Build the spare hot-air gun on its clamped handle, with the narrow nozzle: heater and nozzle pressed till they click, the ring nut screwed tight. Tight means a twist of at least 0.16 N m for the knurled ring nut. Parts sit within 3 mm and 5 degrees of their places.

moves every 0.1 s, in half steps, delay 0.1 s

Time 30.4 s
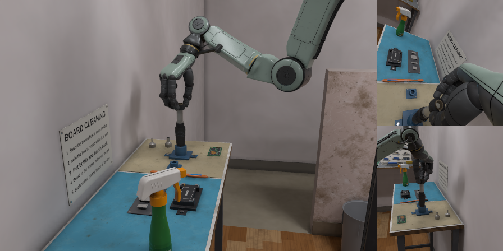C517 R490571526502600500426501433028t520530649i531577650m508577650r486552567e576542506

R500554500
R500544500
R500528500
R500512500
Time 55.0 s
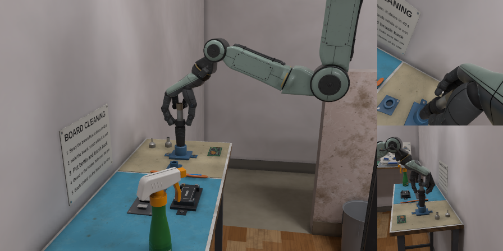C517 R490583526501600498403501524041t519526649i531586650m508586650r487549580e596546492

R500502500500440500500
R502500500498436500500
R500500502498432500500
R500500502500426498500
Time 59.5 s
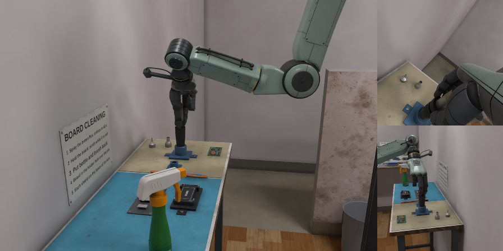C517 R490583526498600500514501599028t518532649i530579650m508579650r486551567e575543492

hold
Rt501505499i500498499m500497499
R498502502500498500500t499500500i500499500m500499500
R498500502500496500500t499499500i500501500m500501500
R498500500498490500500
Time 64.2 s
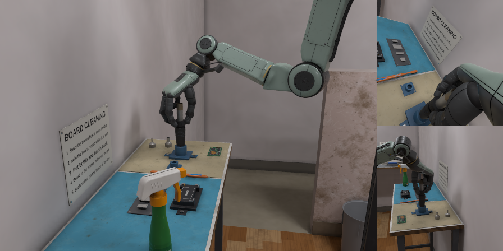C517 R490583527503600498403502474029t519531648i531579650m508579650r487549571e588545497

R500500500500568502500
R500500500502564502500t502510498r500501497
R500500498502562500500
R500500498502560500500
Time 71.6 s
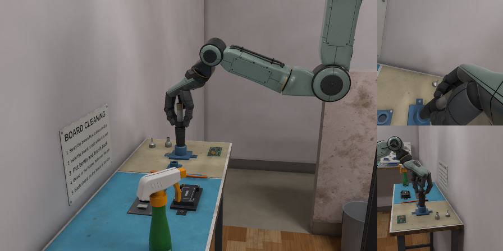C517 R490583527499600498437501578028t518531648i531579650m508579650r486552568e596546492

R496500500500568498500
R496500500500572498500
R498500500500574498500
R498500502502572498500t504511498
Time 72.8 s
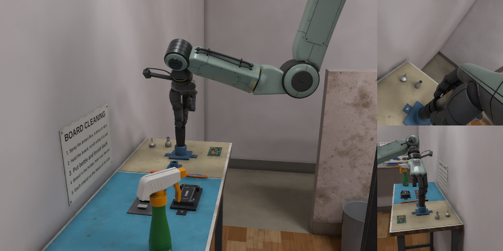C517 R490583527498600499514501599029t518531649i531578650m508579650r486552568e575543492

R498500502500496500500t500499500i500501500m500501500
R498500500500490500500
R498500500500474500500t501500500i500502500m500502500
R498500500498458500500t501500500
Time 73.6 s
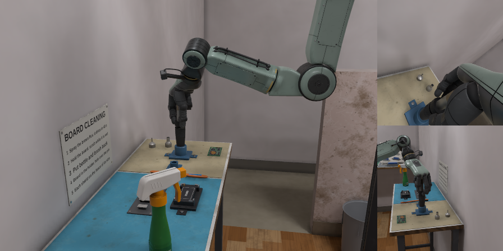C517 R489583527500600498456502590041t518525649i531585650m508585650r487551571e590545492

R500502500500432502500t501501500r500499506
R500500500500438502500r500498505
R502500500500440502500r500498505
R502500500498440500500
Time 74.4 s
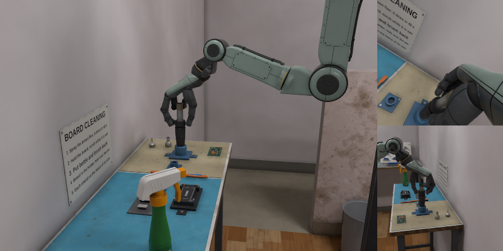C517 R490583526501600498401501517041t519526649i531586650m508586650r487548580e596546492

R500500502500438500500
R500500500498434500500
R500500500498430498500
R500500502500426498500
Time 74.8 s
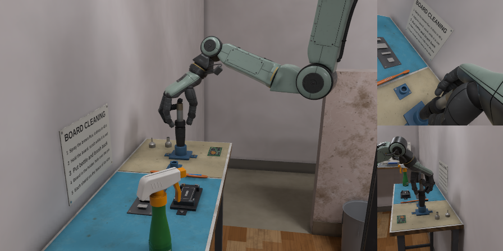C517 R490583527502600499406501466041t519526649i531586650m508586650r487548580e587545498

R500500502498432500500
R500500500498444498500
R500500500500464498500
hold
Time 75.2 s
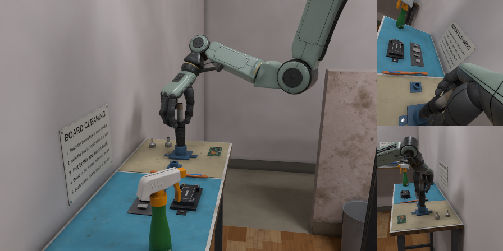C517 R490583527502600500428501431041t519526649i531586650m508586650r487548580e577543505

hold
hold
R502500500
hold
hold
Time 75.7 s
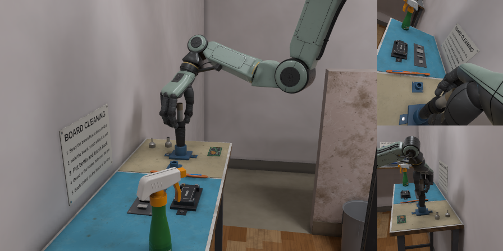C517 R490583527502600500428501430041t519526649i531586650m508586650r487548580e577543505

R502500500
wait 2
Rt500501500m500499500
Rt500504500i500496500m500495500
Rt500505500i500495500m500494500
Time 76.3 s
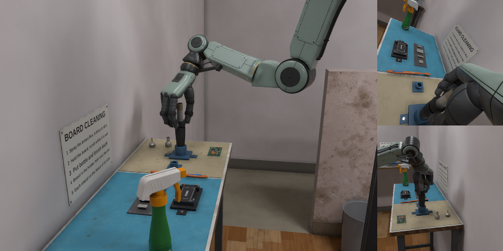C517 R490583527502600500428501430040t519526649i531586650m508586650r487548580e577543505

Rt500505500i500495500m500494500
Rt500505500i500495500m500494500
Rt500504500i500495500m500499499
Rt500501500i500499500m500498499
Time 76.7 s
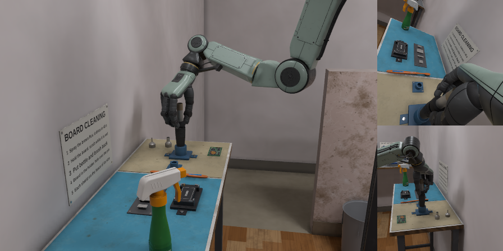C517 R490583527502600500428501430029t519531649i531580650m508580650r487548580e577543505

Rt501507498i499497499m500495498r500500499
Rt501514496i499494498m500492497r500500496
Rt501512497
Rt501512497i499493498m500492497r500500496
R500500500500512500500r500500497
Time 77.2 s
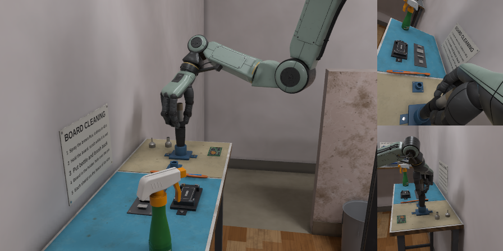C517 R490583527502600500428501430027t520533648i531580650m508579650r487548576e577543505

R500500500500532500500r500500497
R500498500500552500500i499494499m499492498r500501497
R500500500500568500500r500501497
R500500500502574500500t501513497r500501497
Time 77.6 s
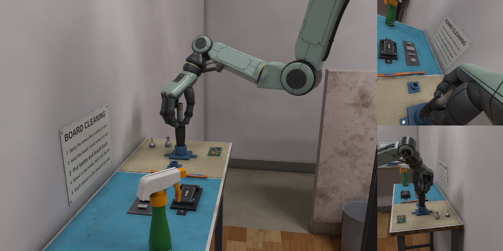C517 R490583527503600499411502455027t520533648i531579650m508579650r487549572e585545499

R500500500502570500500t501515496i499493498m500492497r500501497
R500500500502566502500t501517496i499492498m500491497r500501497
R500500500502564502500t502518496r500501498
R500500500502562500500t502518495r500502498
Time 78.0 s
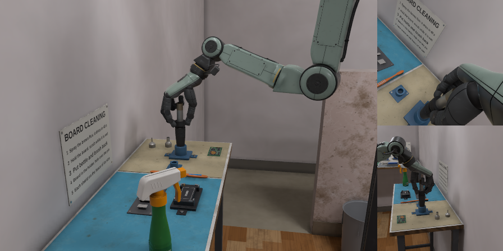C517 R490583527502600498401502513027t519533649i531579650m508578650r487551568e595546493

R500500500500560500500
R498500500500558502500
R498500500502556500500
R498500500502558500500
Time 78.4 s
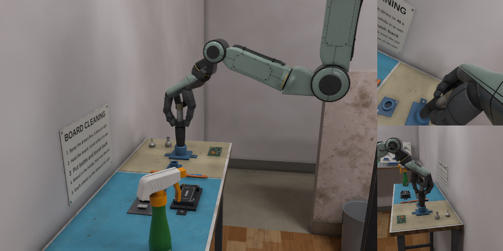C517 R490583527500600498413502550027t519533649i531578650m508578650r487552567e598546491

R498500500500562500500
R498500502500562500500
R500500502500566498500
R500500502500570498500t507518495m499490496
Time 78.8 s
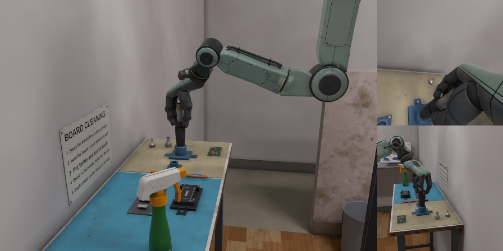C517 R490583526499600498445501584027t515532648i531577650m508579650r487552567e592546492

R500500502500564498500t509518496
R500498502500556498500
R496498500500536500500t511519496m500492497
R496498500500514500500
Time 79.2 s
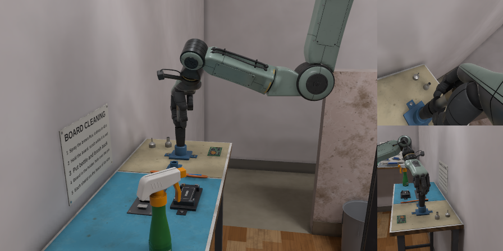C517 R490583527498600499488501599026t513532648i531577650m508577649r487552567e583545492

Rt514519496i498493498m500493498
hold
Rt515519496
R496500500498512498500
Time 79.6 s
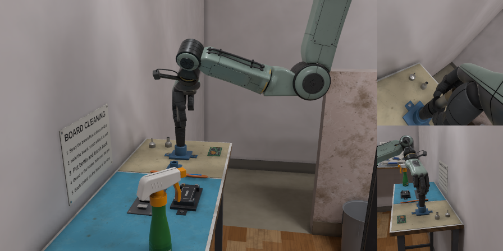C517 R490583527498600499489501599026t517532649i531578650m508577650r487552567e582545492

R496500502498524498500
R498500502500530500500
R498500502500532500500
R498500502500524500500
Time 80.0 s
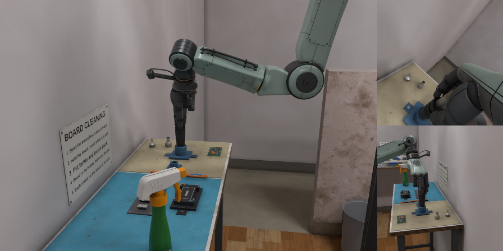C517 R490583527498600500511501599027t516531649i531577650m509579650r487552567e576543492

hold
Rt513520495
hold
Rt512518495i498494498
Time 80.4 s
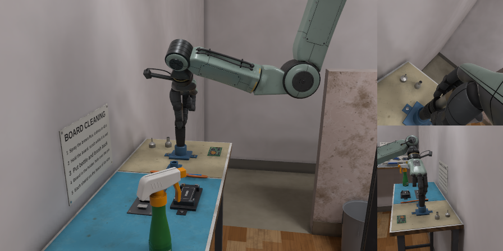C517 R490583527498600500513500599028t517531649i530578650m508578650r487552567e575543492

Rt505508498i499497499m500496498
Rt499500500i501500500m500501500
R496500502498498500500t500499500i501500500
R498500500498494500500i500501500m500501500
R498502500498482500500t501500500i499502500m500501500
R500502500498466500500t501499500i500503500m500502500
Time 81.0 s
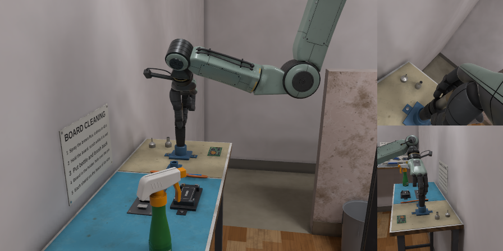C517 R489583527498600499510501600031t516529649i531579650m508580650r487552567e577543492

R502500500500448500500t502495500i500506500m500507500r500499502
R502500500500434500500t503495500i500506500r500497507
R502500500500430500500t502497500r500496508
R500500500500430502500t502500500r500497508
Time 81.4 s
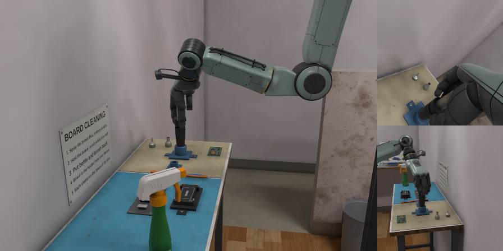C517 R490583527500600498468501595042t518524649i531585650m508586650r487550571e589545492

R500500498498430502500t501502500m500500499r500499506
R500500500498434500500
R502500500500438502500r500501503
R502500500500440502500
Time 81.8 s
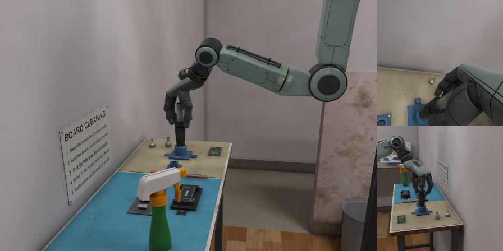C517 R490583527501600498421502562041t519526649i531586650m508586650r487548579e597546492

R500500500498440502500r500500501
R500500500498440502500
R500500500500442500500
R500500500500442500500
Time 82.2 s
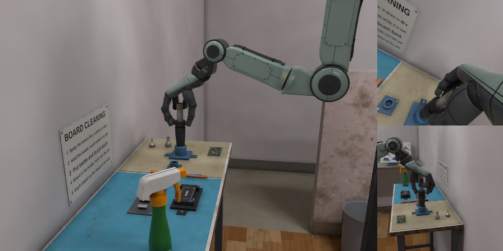C517 R490583527501600498403502526041t519526649i531586650m508586649r487548580e596546492

R500500500498438500500
R500500502498438500500
R500500502498444500500
R500500500498454500500
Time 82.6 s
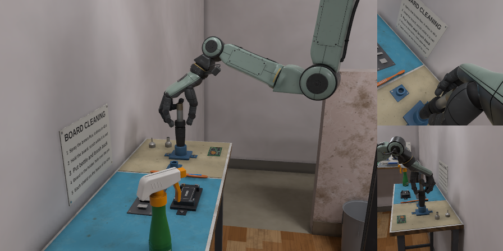C517 R490583527501600499403501475041t519526649i531586650m508586649r487548580e589545497

R500500500498472498500
hold
R500500500500500500500
hold
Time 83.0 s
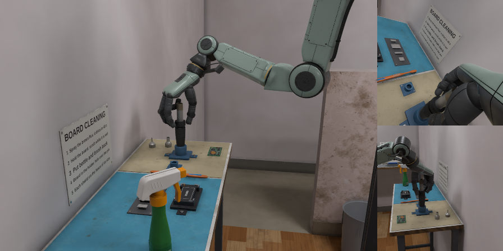C517 R490583527502600499407501463041t519526649i531586650m508586649r487548580e586545499

hold
hold
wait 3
R498500500
hold
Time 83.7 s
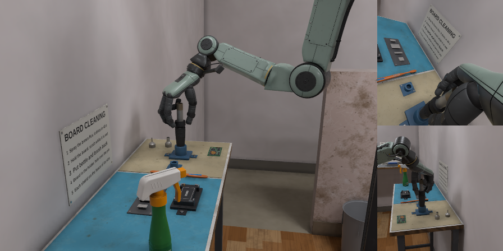C517 R490583527502600499407501463041t519526649i531586650m508586649r487548580e586545499

hold
hold
Rt500504500i500497500m500497500
Rt500506500i500496500m500496500
Ri500496500m500496500
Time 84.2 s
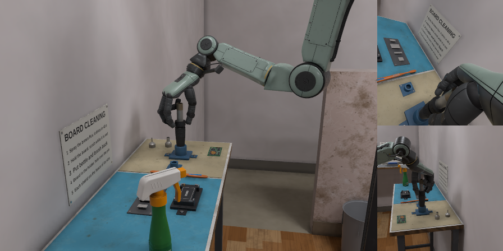C517 R490583527502600499407501463038t519528649i531585650m508585649r487548580e586545499

Rt500501500i500496500m500496500
Ri500496500m500496500
Ri500496500m500496500
Ri500501500m500496500
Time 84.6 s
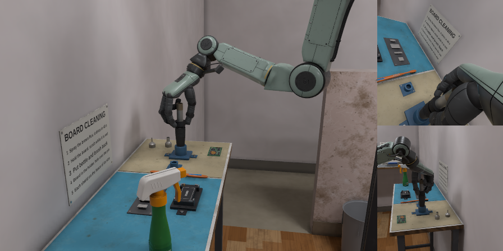C517 R490583527502600499407501463031t519529649i531580650m508579650r487548580e586545499

Rt500502500i500499500m500501500
Rt501508498i500497499m500498499r500500499
Rt501514497i499493499m499496498r500500496
R500500500500508500500t501509498i499496499m500496499
R500498498500528500500t501510498i499495499r500500496
R500498498500546500500t501511498i499494499m500496499r500500497
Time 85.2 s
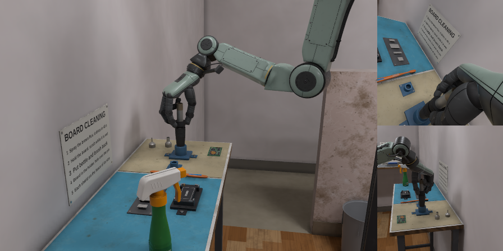C517 R490583527502600498404502472029t518531649i531579650m508579649r487548576e588545497

R500500500500556500500t503513497i499494498m500495498r500500497
R498500500502562500500t504514497i499494498m499494498r500500497
R498500500502562500500t506516497i499493498m499493498r500501497
R500500500502560500500t508517496m499493497r500501497
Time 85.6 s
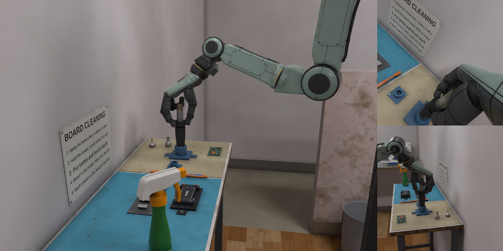C517 R490583527502600498401502511027t514532648i531578649m508578649r487548572e595546493

R498500498502560500500t510517496i498492498m500494498r500501497
R498500496502560500500t511517496m500496498r500501497
R498498496500560502500t514516497
R496500494500562500500
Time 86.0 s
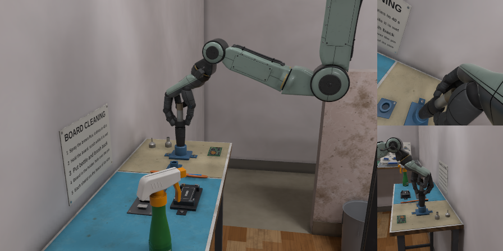C517 R490583528500600498419501559023t510534647i531578650m508574648r487550568e598546491

R494500492500562500500t517516496i499491497r500502499
R492500494502564500500
R494500496502570498500
R494500498500570498500t518517496
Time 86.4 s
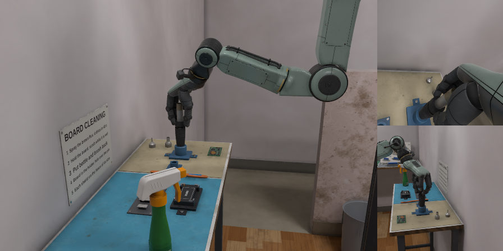C517 R491583527499600499457501590024t511534647i531578649m508575648r487552567e591546492

R490498498500562500500t509516496i498493498
R492498500500546498500t504517496
R492498500500524498500
hold
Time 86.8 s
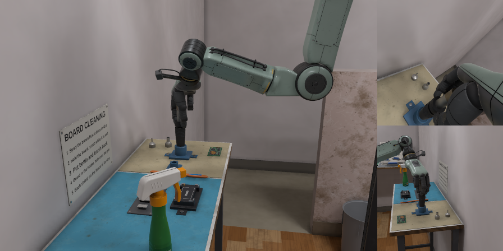C517 R490583527498600499488501599025t509533647i531577649m508577649r487552567e582545492

Rt512516497i499495499m500494498
hold
R496498500500506500500
R496498500500518500500
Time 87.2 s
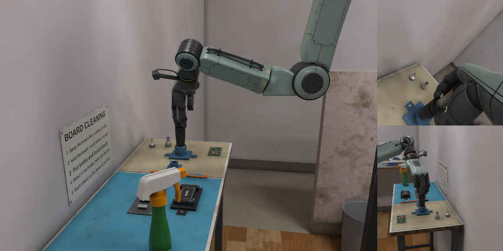C517 R490583527499600499490501599025t509533647i531577649m508577649r487552567e582544492

R496500500498528500500
R496500502498532500500
R496498502500530498500
hold
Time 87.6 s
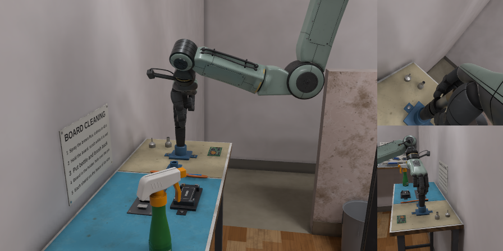C517 R489583527497600500509501600026t510533648i531577649m508578649r487552567e576543492

R500500502498506498500
Rm499491497
hold
Rt508511498i499497499m500494498
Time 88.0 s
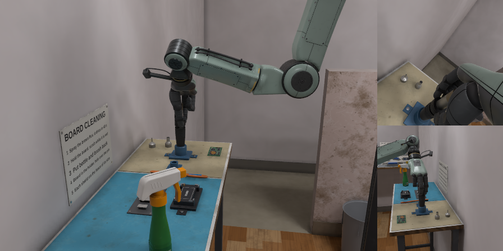C517 R489583527498600499514501599026t510532648i531577649m508579649r487552567e575543492

Rt502503500i500499500m500499500
R498500502500498500500t500499500i500501500m500501500
R498500500500496500500m500501500
R500500500500490498500t501500500i500501500m500501500
R500500500498474498500t501500500i500501500m500502500
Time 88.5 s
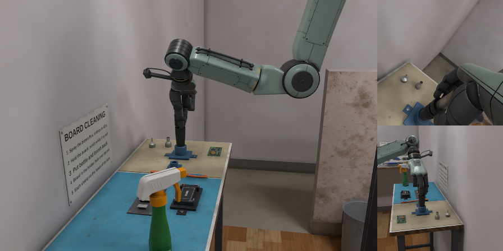C517 R489583527499600500509501600030t509530648i531578649m508580649r487552567e576543492

R500502500498458500500t501497500i500504500m500504500
R502502500500442500500t505494500i500507500m500506500r500498504
R504500500500430500500t508495500r500497507
R502500500500428502500t508498500i500504500r500497508
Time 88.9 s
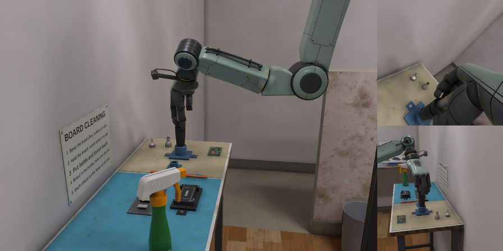C517 R489583527500600498468502595040t514525648i531584649m508586649r487550571e587545492

R502500500500430502500r500498507
R502500500500432502500t502501501r500499505
R500500500498436502500r500500504
R500500500498440502500
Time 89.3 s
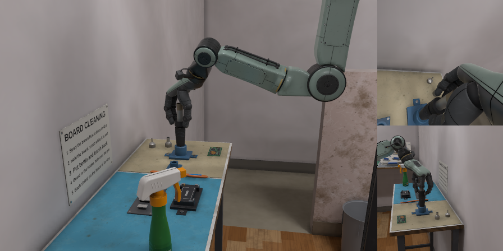C517 R489583527501600498425502566041t519525649i531585649m508586649r487548579e596546492

R502500500500440502500
R502500500500440500500
R500500500498442500500
R498500500498442500500
